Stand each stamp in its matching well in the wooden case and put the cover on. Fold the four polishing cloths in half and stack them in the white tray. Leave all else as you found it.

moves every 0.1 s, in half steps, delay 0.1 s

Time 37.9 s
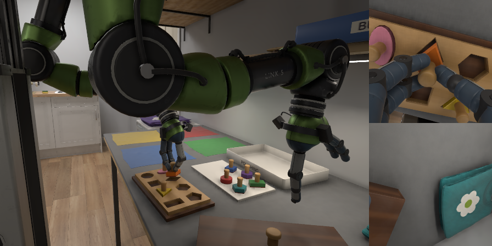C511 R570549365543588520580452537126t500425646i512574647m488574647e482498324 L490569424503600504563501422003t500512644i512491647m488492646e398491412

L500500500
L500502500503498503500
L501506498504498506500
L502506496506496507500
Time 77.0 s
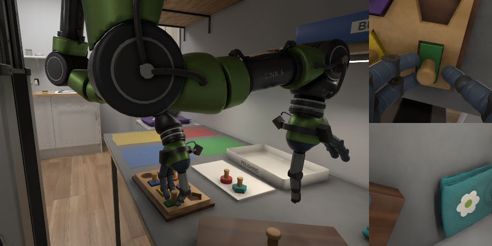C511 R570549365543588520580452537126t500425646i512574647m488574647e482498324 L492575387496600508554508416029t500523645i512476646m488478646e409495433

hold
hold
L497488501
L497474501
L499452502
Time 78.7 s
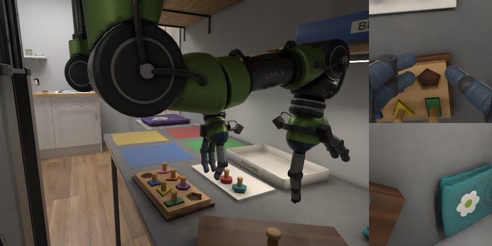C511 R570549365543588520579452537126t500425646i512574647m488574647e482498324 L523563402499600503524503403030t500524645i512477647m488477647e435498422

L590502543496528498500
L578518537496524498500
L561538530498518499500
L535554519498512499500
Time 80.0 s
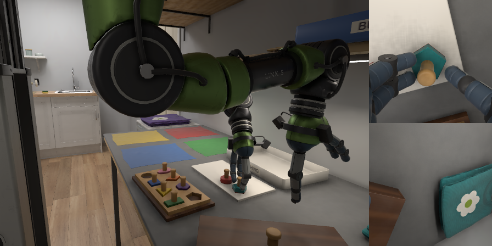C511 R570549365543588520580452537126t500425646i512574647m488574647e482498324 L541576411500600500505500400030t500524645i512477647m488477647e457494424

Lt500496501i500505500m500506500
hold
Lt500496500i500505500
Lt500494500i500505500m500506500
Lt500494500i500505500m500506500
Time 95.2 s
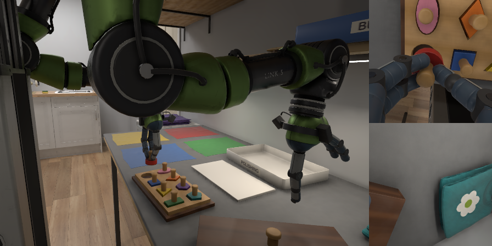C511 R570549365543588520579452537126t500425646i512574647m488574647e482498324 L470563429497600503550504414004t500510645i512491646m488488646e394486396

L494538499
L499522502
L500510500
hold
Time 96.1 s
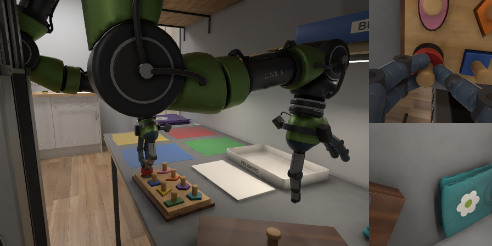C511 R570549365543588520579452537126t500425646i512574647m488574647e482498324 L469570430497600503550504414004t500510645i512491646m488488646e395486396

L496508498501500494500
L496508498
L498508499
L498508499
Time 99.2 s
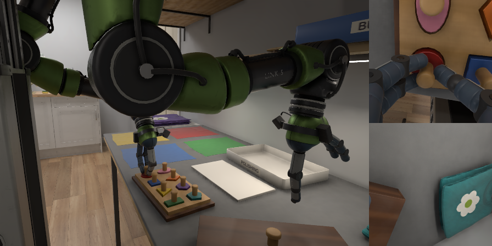C511 R570549365543588520579452537126t500425646i512574647m488574647e482498324 L469575429500600503550503414011t500513645i512487646m488484646e395486396

Lt500512500i500490500m500494500
Lt500505500i500496500m500499500
Lt500500501
hold
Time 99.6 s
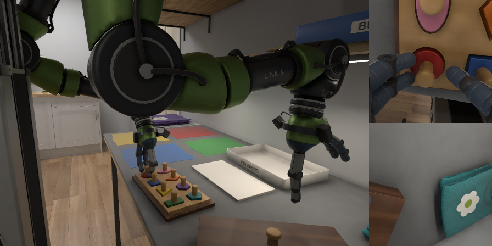C511 R570549365543588520579452537126t500425646i512574647m488574647e482498324 L469575429500600503550503414031t500525646i512476646m488477646e395486396

Lt500499500
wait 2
R496500498498496499500t500506500i500494500m500494500 L500492500
R494502498498490499500t500512500i500488500m500488500 L500482500
R489504495497482497500 L500468500
R485506494495474496500t500511499i500490499m500490499 L500456500t500505500i500496500m500495500
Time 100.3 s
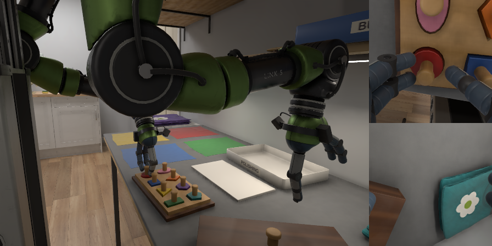C511 R569550365543588521577452541111t500435646i512563647m488563647e481498323 L469573429500600503550503414030t500524645i512476646m488477646e395486395

R482508492492468494500t500511500i500489500m500489500 L507448505t500510500i500491500m500490500
R477508492491464496500t500511500i500489500m500489500 L515448511500498500500i500491500
R475510492489462495500t500512500i500488500m500488500 L529460519500496500500
R476510490489462495500t500511500i500489500m500489500 L541474526498494499500
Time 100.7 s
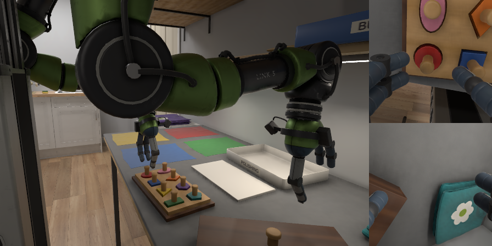C511 R566551364541588525567453557086t500448646i512551647m488551647e478498322 L471565431500600504551503414048t500534645i512468647m488468646e395486395

R476510490488462497500t500511500i500489500m500489500 L551486533498492499500
R475510487488462497500t500512500i500488500m500488500 L554492536498492499500
R473508486487462499500t500511500i500488500m500488500 L554494536498492499500
R472508484487462499500t500506499i500495499m500495499 L554494536498494499500
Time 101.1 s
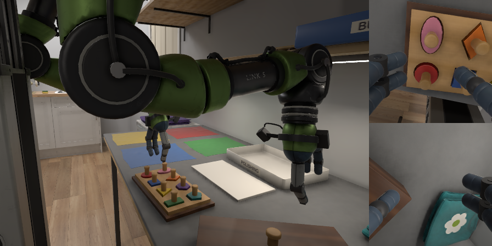C511 R562553362536589528552456573059t500461646i512538647m488538647e474498320 L480563436500600503554502416050t500534645i512467647m488467646e401490400

R470508483487462501500t500502500i500498500m500498500 L552496535498494499500
R471510481487462501500t500506499i500496499m500496499 L552496537498494499500
R471508481486462503500t500514498i500489499m500489499 L548496540498492499500
R470508479486462503500t500504500i500497500m500497500 L547494544498492499500
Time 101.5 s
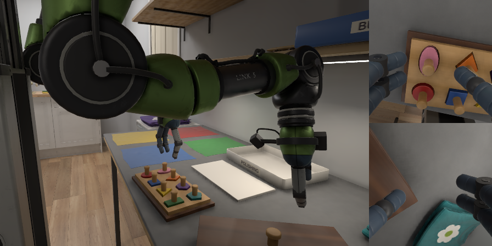C511 R557554359529591528534462586046t500469645i512532646m488532646e471497318 L488562442500600501558501418050t500534645i512467647m488467646e409494406

R471506477484462502500t500497501i500501501m500501501 L545494547498492499500
R471506477484464502500 L542494548498492499500
R470506474483464504500 L539496551498490499500
R470506474482464506500i500501500m500501500 L536496552500488500500
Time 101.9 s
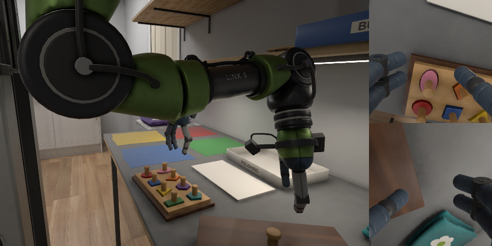C511 R553556355522594526516471594049t500466646i512532647m488532647e467497316 L496562450500600500561500421050t500534645i512467647m488467646e418496411

R471506472482464506500 L531496555500488500500
R471504470482464506500 L528496557500486500500
R470504468482466506500 L524494560501488498500
R470502468482466507500 L522496561501486498500
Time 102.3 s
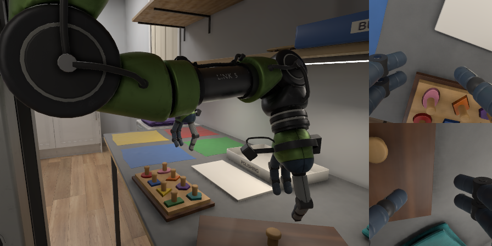C511 R548557351514597520497480598050t500466646i512533647m488533647e464496314 L501561460500600500567499426050t500534645i512467647m488467646e425497416

R470502468482466507500 L520496561502488501500
R471500466481466509500 L518496560502486501500
R472500464479466508500 L517494562502488501500
R474498463479466508500 L515496561500488500500
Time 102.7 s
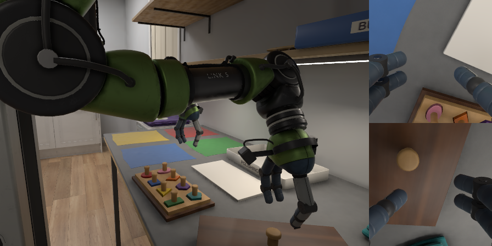C511 R543557345506599511478490597050t500466646i512533647m488533647e462496312 L504561470500600500572500431050t500534645i512467647m488467646e431498421

R475498466482470507500 L516496555500490500500
R479496472484474506500 L513496547500490500500
R483498478489482506500 L509498534
R487498484491488505500 L505498524501494498500
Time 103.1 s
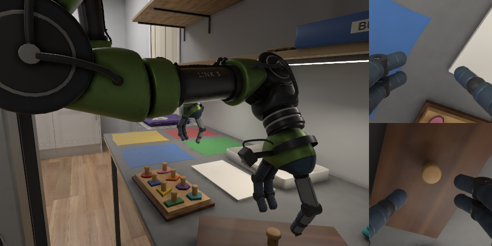C511 R540557340502600503465498594050t500466646i512533647m488533647e460495311 L507560477500600500576500435050t500534645i512467647m488467646e435498425

R493500491495494502500
R496500494
L500498500
L500498500502500501500
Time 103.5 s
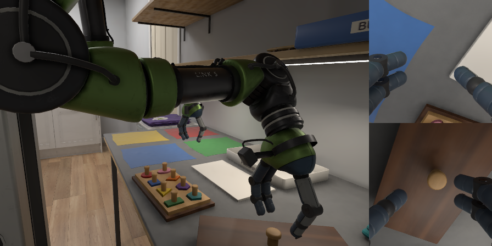C511 R539557339500600500461500592050t500466646i512533647m488533647e459495310 L507560480501600500577499436050t500534645i512467647m488467646e436498427

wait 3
R498498499
hold
R496496498
hold
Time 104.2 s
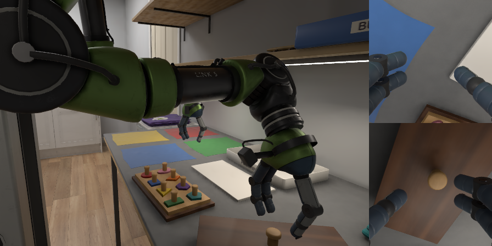C511 R539557339500600500461500592050t500466646i512533647m488533647e459495310 L507560480500600500577500436050t500534645i512467647m488467646e436498427

hold
hold
R497504501t500505500i500496500m500496500
R497510501t500504499i500497499m500497499
R497522503t500512497i500491498m500491498
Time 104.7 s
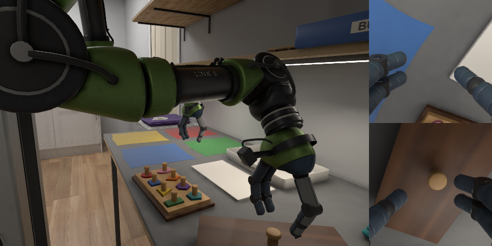C511 R539557339500600500461500592047t500468646i512532647m488532647e459495310 L507560480500600500577500436050t500534645i512467647m488467646e436498427

R494530504t500503500i500498500m500498500
R494538504500498500500t500510498i500492499m500492499
R494540504t500496501i500501501m500501501
R497538503
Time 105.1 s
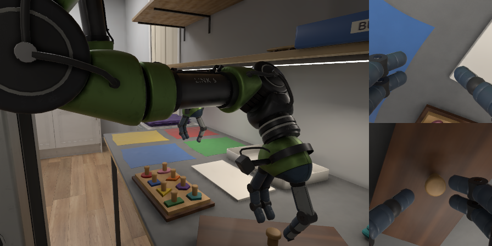C511 R538561339500600500461500592035t500475645i512527646m488527646e459495310 L507560480500600500577500436050t500534645i512467647m488467646e436498427

R497534501
R498526499
R498518499
hold
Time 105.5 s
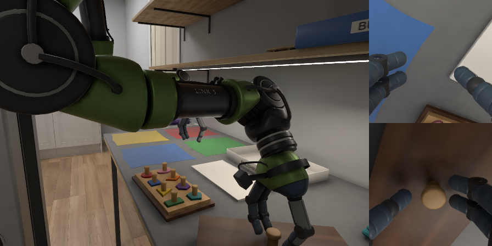C511 R538567340500600500460500592039t500471645i512527646m488527646e460495310 L507560480500600500577500436050t500534645i512467647m488467646e436498427

hold
hold
hold
Rt500504500i500495500m500495500
hold
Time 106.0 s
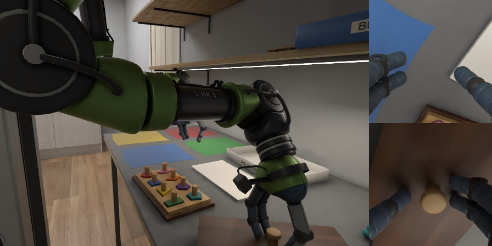C511 R538568340500600500460500592039t500471645i512527647m488527647e460495310 L507560480500600500577500436050t500534645i512467647m488467646e436498427

Rt500504500
Rt500504500i500495500m500495500
Rt500504500i500495500m500495500
Rt500504500i500495500m500495500
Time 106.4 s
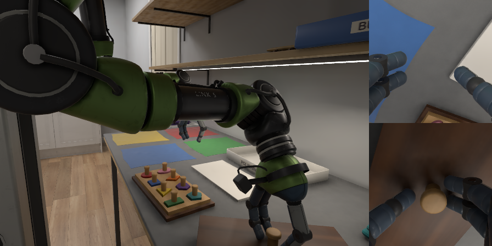C511 R538568340500600500460500592027t500477645i512521647m488521647e460495310 L507560480500600500577500436050t500534645i512467647m488467646e436498427

Rt500504500i500495500m500495500
Rt500504500i500495500m500495500
Rt500504500i500495500m500495500
Rt500504500i500495500m500495500
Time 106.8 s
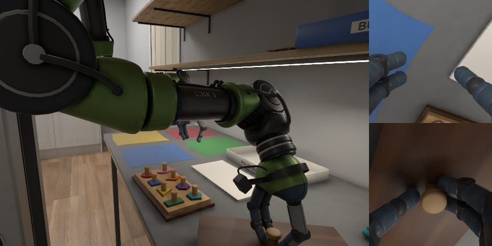C511 R538568340500600500460500592018t500481645i512516647m488516647e460495310 L507560480500600500577500436050t500534645i512467647m488467646e436498427

Rt500504500i500495500m500495500
Rt500504501i500495500m500500499
Rt500504501i500500499m500501500
Rt500503499i500497499m500496499
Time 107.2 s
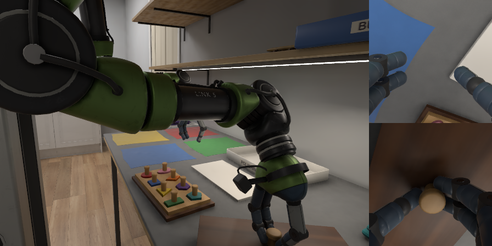C511 R538568340500600500460500592011t500485646i512512647m488514647e460495310 L507560480500600500577500436050t500534645i512467647m488467646e436498427

R499500497t500510495i500492496m500489496
Rt500513493i500488495m500485495
Rm500487495
Rt500513494i500489496m500487495
Rm500487495
Rt500514494
Rm500486495
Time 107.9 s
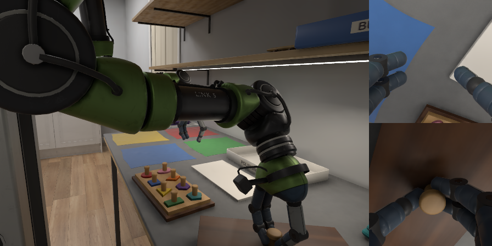C511 R538568340500600500460500592006t500487644i512509646m488511646e460495310 L507560480500600500577500436050t500534645i512467647m488467646e436498427

Rt500515493i500489496
Rm500486494
Rt500516493m500485494
Rt500516492i500489495
hold
R498496499t500517492i500488495m500484493
R498486499
R498474499500498500500
R498450499500494500500
R496432498500490500500
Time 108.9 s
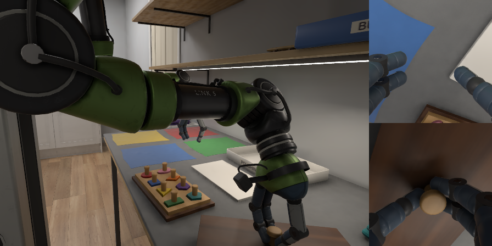C511 R538566340500600500460500592006t500487644i512508646m488511646e459495310 L507560480500600500577500436050t500534645i512467647m488467646e436498427

R493414506500488500500t500518491i500488494m500483492
R487414514500484500500
R484432522500476500500
R481458524500466500500
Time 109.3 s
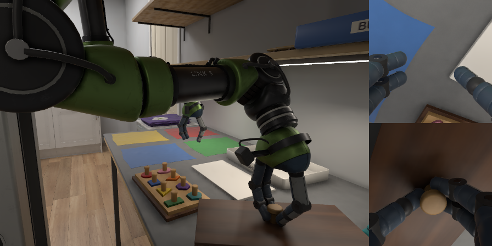C511 R537553341500600500453500588006t500487644i512508646m488511646e458494307 L507560480500600500577500436050t500534645i512467647m488467646e436498427

R479480530500460500500
R474492537500456500500
R469496543500456500500
R468498545502456501500
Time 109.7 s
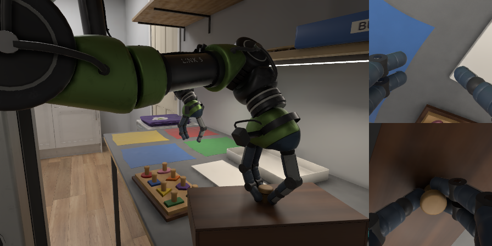C511 R534550346500600500437500578006t500487644i512508646m488511646e457493304 L507560480500600500577500436050t500534645i512467647m488467646e436498427

R468498545502456501500
R468498545503456499500
R467496547503456499500
R467496547500456500500
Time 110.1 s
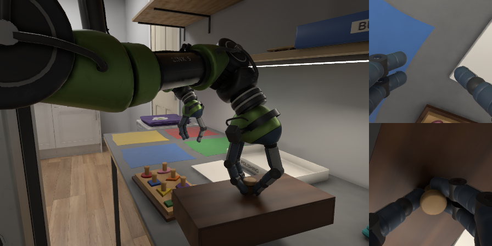C511 R529550354500600500418500557006t500487644i512508646m488511646e459492298 L507560480500600500577500436050t500534645i512467647m488467646e436498427

R467496547500456500500
R468498545500456500500
R468498545502456501500
R467498547502456501500
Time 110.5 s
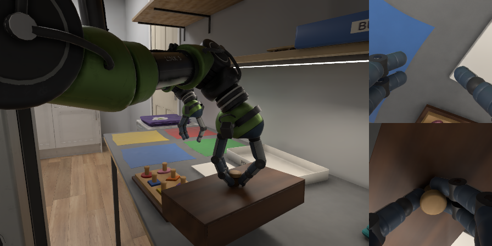C511 R524549362500600499406501535006t500487644i512508646m488511646e463492294 L507560480500600500577500436050t500534645i512467647m488467646e436498427

R465498546502454501500
R464498548502454501500
R465498546502456501500
R466498549500456500500
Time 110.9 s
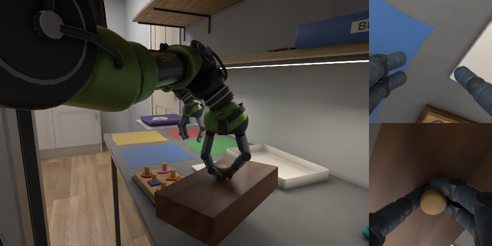C511 R518549370500600500400500510006t500487644i512508646m488511646e467492293 L507560480500600500577500436050t500534645i512467647m488467646e436498427

R464498550500456500500
R462498553500456500500
R459498554502456501500
R459498556502456501500
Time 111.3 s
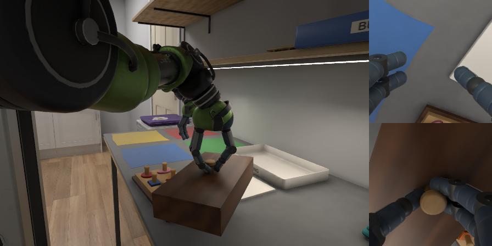C511 R513549378500600499401500485006t500487644i512508646m488511646e471493293 L507560480500600500577500436050t500534645i512467647m488467646e436498427

R456500557502456501500
R455500559502456501500
R455500559500456500500i500488495m500482492
R455498559500456500500
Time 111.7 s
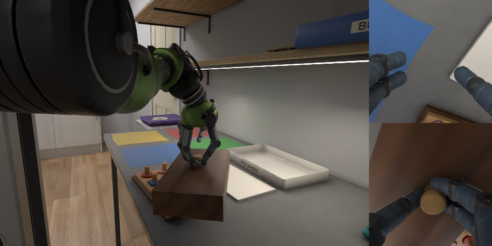C511 R507550387500600500407500464006t500487644i512508646m488511646e474494296 L507560480500600500577500436050t500534645i512467647m488467646e436498427

R455500559500456500500
R455500559502456501500
R455500559502456501500
R455500559502454501500
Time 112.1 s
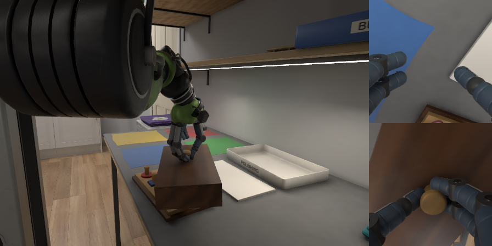C511 R499550398501600500421500439006t500487644i512508646m488511647e478496302 L507560480500600500577500436050t500534645i512467647m488467646e436498427

R455500559502454501500
R456500557500456500500
R458500552500462500500
R465498546500466500500
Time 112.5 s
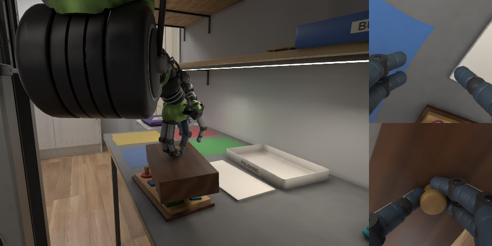C511 R492550408501600500439500421006t500487644i512508646m488511647e479497309 L507560480500600500577500436050t500534645i512467647m488467646e436498427

R473500532502474501500
R482498523502482501500
hold
hold
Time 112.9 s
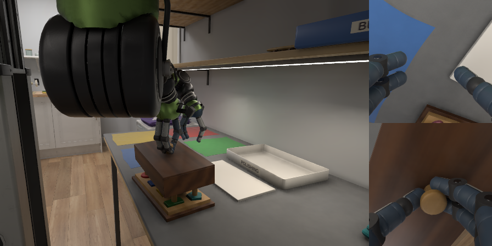C511 R488551413501600500450500413006t500487644i512508646m488511647e479497312 L507560480500600500577500436050t500534645i512467647m488467646e436498427

hold
R498498499
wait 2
R498500499499498502500
R500504500497498503500t500517492m500481491
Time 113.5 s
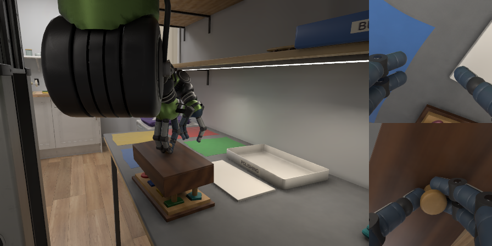C511 R487551414500600500452500413006t500487644i512508646m488511647e479497312 L507560480500600500577500436050t500534645i512467647m488467646e436498427

R500508500496496505500
R500514500493496506500
R500520500492494508500
R500526500
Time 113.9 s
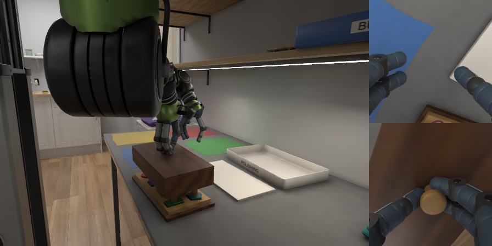C511 R487553414497600497454496411006t500487644i512508646m488511646e479498314 L507560480500600500577500436050t500534645i512467647m488467646e436498427

R500528500496496505500
R499530497
R499526497
R499522497
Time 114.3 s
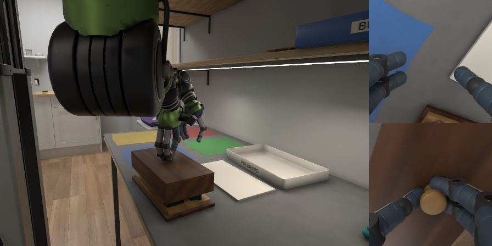C511 R487558414495600494455493411006t500487644i512508646m488511646e479498315 L507560480500600500577500436050t500534645i512467647m488467646e436498427

R498516499
R498510499
hold
hold
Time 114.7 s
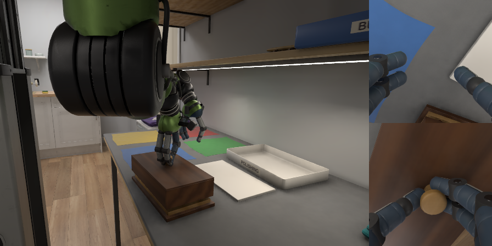C511 R487560414495600495455493411006t500487644i512508646m488511646e479498316 L507560480500600500577500436050t500534645i512467647m488467646e436498427

R499500497
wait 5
R499498497
hold
hold
R499500497
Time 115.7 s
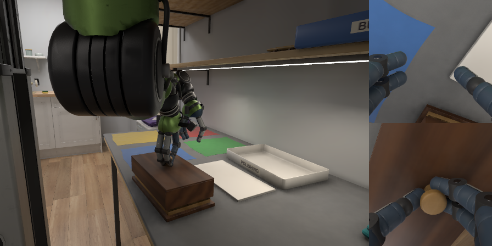C511 R487561414495600495455493411006t500487644i512508646m488511646e479498315 L507560480500600500577500436050t500534645i512467647m488467646e436498427

R501502498
R501504498501502498500
R502504496
R501506498
R499506497
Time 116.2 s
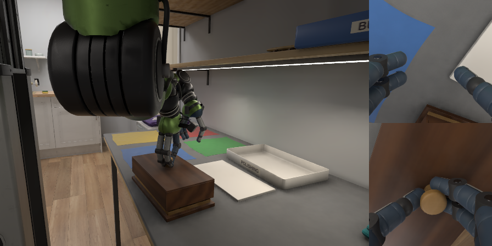C511 R488562414496600495455494411006t500487644i512508646m488511646e479498315 L507560480500600500577500436050t500534645i512467647m488467646e436498427

R499508497
R499506497
R499506497
R498506499
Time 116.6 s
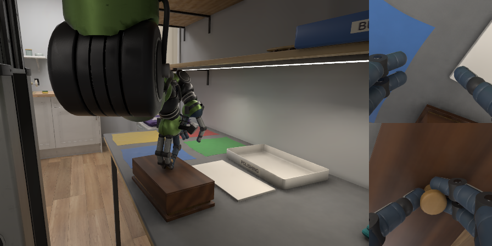C511 R488563414496600495455494411006t500487644i512508646m488511646e479498315 L507560480500600500577500436050t500534645i512467647m488467646e436498427

R498508499
R498506499
R499506497
R499504497
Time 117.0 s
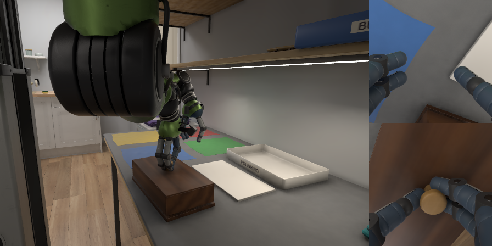C511 R488565414496600495455494411006t500487644i512508646m488511646e479498316 L507560480500600500577500436050t500534645i512467647m488467646e436498427

R499504497
R499504497
hold
R498504499m500480490
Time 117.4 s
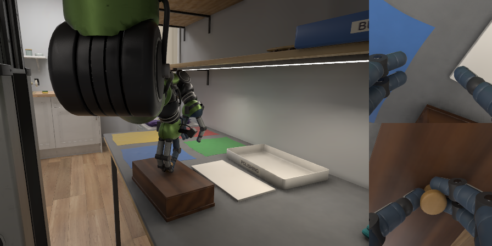C511 R488565414496600495455494411006t500487644i512508646m488511646e479498316 L507560480500600500577500436050t500534645i512467647m488467646e436498427

hold
hold
R499498497
hold
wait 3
